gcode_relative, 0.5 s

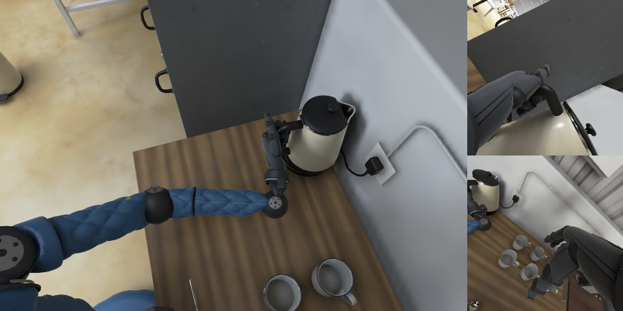R 511 3 386, 0 0 -100, 100 0 0, 96, tips 17 -13 122, 29 106 123, 6 107 125, -18 107 121. L 756 446 187, 84 46 27, 48 -88 2, 0, tips 66 -96 79, 24 -39 76, 6 -39 64, -13 -38 74. Camera 487 56 874, 12 44 -89, 96 -28 -1

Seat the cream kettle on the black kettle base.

T2 G91 G1 X-0.8 Y-1.9 Z1.3 A1.8 B-0.8 C0.0 S0.0
